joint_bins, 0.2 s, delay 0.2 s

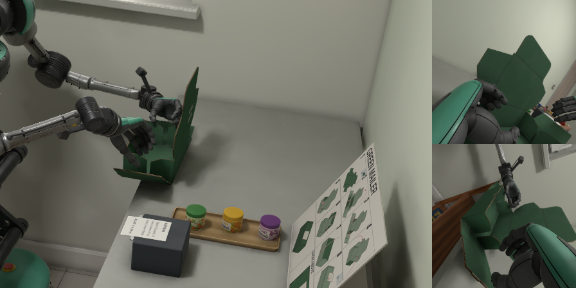R joints 47 58 -33 106 93 -57 -72, 555 -191 118, 54 10 -83, 1 99 13, 38, tips 15 21 124, 21 73 125, 4 73 125, -12 73 122, -27 76 110. L joints 26 31 -20 82 133 -45 -27, 567 105 87, -3 -99 -12, -93 7 -35, 45, tips 20 -20 124, 21 -80 125, 4 -80 125, -10 -83 121, -27 -84 109. Torso joints 221. Base. Camera 841 -1755 975, -6 89 -45, 99 12 11

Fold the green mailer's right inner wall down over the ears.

140 120 129 100 146 101 125 117 128 128 128 128 130 128 128 128 128 128 128 128 128 128 128 128 128 128 128 128 128 128 135 128 128 128 128 128 128 128 128 128 128 128 128 128 128 128 128 128 128 128
